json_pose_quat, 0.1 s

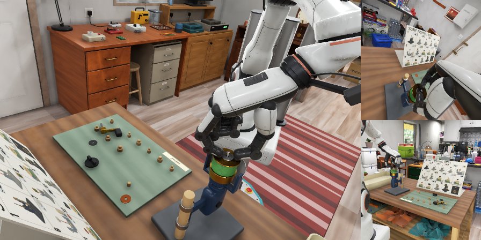R 608 56 205, 3 2 -100, 35 -94 -1, 7, tips 25 45 155, 25 84 157, 9 64 89, -15 61 80, -31 59 73. Base. Camera 1015 96 520, -79 -30 -53, -43 89 15
{"arm": {"position": [0.608, 0.056, 0.205], "rotation": [0.009, -0.984, -0.177, -0.014], "gripper": 0.007, "thumb": [0.025, 0.045, 0.155], "index": [0.025, 0.084, 0.157], "middle": [0.009, 0.064, 0.089], "ring": [-0.015, 0.061, 0.080], "little": [-0.031, 0.059, 0.073]}, "base": [0.000, 0.000, 0.000]}

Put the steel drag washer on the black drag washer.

{"arm": {"position": [0.609, 0.056, 0.205], "gripper": 0.005, "thumb": [0.024, 0.045, 0.155], "index": [0.025, 0.083, 0.157], "middle": [0.009, 0.064, 0.090], "ring": [-0.015, 0.061, 0.079], "little": [-0.030, 0.059, 0.072]}}
